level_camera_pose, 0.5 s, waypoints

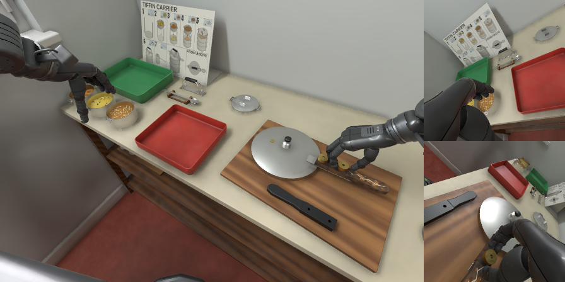R 328 492 334, 1 100 -1, -92 1 40, 32, tips 15 23 124, 23 69 125, 7 69 125, -10 42 60, -22 41 54. L -309 316 429, 0 100 0, -22 0 -97, 96, tips 15 12 123, 21 -106 124, 4 -106 125, -13 -107 122, -28 -104 102. Base. Camera 1368, -5 75 67, 100 7 0
R582623334501600499408501540032t500500500i500500500m500500500r500500500l500500500 L423579357500600500478500403096t500500500i500500500m500500500r500500500l500500500 B500500500

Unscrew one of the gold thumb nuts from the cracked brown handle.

R582623334500600500482500598035t500499500i500501500m500502500r500498505l501498505
